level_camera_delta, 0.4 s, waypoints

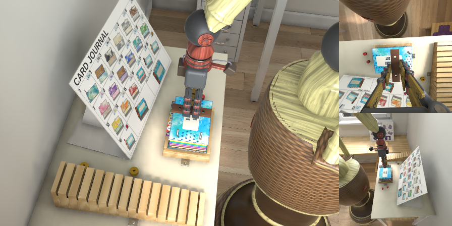R 104 935 803, 0 100 2, -15 2 -99, 25. Camera 1876, 3 77 64, 100 -5 0

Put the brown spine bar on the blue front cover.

R496507472498499500475
